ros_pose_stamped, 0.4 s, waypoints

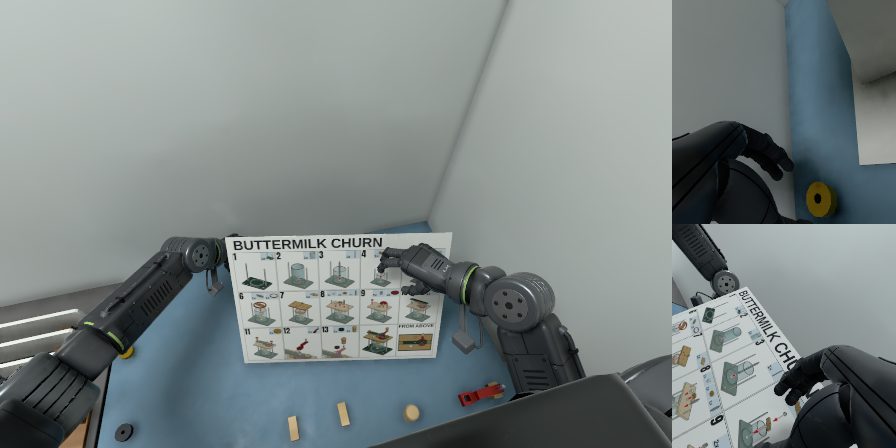R 363 -189 237, 35 24 -91, 74 52 42, 42, tips 13 12 105, 20 67 106, 5 66 105, -8 34 55, -18 33 50. L 589 105 50, 22 11 -97, -46 89 0, 43, tips 12 -11 105, 20 -67 106, 6 -67 105, -8 -33 56, -18 -33 50. Base. Camera 126 -19 738, 60 -15 -79, -25 -97 0
right_pose: {position: {x: 0.3632, y: -0.1894, z: 0.2368}, orientation: {x: 0.453, y: 0.865, z: 0.193, w: 0.101}}
right_gripper: {position: 0.0416}
right_thumb: {thumb_x: 0.0125, thumb_y: 0.0123, thumb_z: 0.1047}
right_index: {index_x: 0.0200, index_y: 0.0666, index_z: 0.1056}
right_middle: {middle_x: 0.0050, middle_y: 0.0664, middle_z: 0.1050}
right_ring: {ring_x: -0.0084, ring_y: 0.0338, ring_z: 0.0552}
right_little: {little_x: -0.0177, little_y: 0.0333, little_z: 0.0496}
left_pose: {position: {x: 0.5893, y: 0.1048, z: 0.0502}, orientation: {x: -0.237, y: 0.964, z: 0.029, w: 0.120}}
left_gripper: {position: 0.0430}
left_thumb: {thumb_x: 0.0123, thumb_y: -0.0114, thumb_z: 0.1047}
left_index: {index_x: 0.0199, index_y: -0.0669, index_z: 0.1055}
left_middle: {middle_x: 0.0056, middle_y: -0.0672, middle_z: 0.1053}
left_ring: {ring_x: -0.0083, ring_y: -0.0333, ring_z: 0.0558}
left_little: {little_x: -0.0176, little_y: -0.0327, little_z: 0.0501}
base: {forward: 0.0000, left: 0.0000, turn_left: 0.000}

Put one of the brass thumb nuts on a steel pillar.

right_pose: {position: {x: 0.3634, y: -0.1889, z: 0.2368}, orientation: {x: 0.453, y: 0.865, z: 0.193, w: 0.101}}
right_gripper: {position: 0.0425}
right_thumb: {thumb_x: 0.0126, thumb_y: 0.0124, thumb_z: 0.1047}
right_index: {index_x: 0.0199, index_y: 0.0667, index_z: 0.1056}
right_ring: {ring_x: -0.0085, ring_y: 0.0341, ring_z: 0.0548}
right_little: {little_x: -0.0183, little_y: 0.0334, little_z: 0.0490}
left_pose: {position: {x: 0.5892, y: 0.1040, z: 0.0181}, orientation: {x: -0.233, y: 0.964, z: 0.032, w: 0.121}}
left_gripper: {position: 0.0420}
left_thumb: {thumb_x: 0.0123, thumb_y: -0.0130, thumb_z: 0.1047}
left_index: {index_x: 0.0199, index_y: -0.0654, index_z: 0.1055}
left_middle: {middle_x: 0.0055, middle_y: -0.0657, middle_z: 0.1053}
left_ring: {ring_x: -0.0084, ring_y: -0.0333, ring_z: 0.0557}
left_little: {little_x: -0.0173, little_y: -0.0326, little_z: 0.0502}
base: {forward: 0.0006, left: -0.0006, turn_left: -0.001}
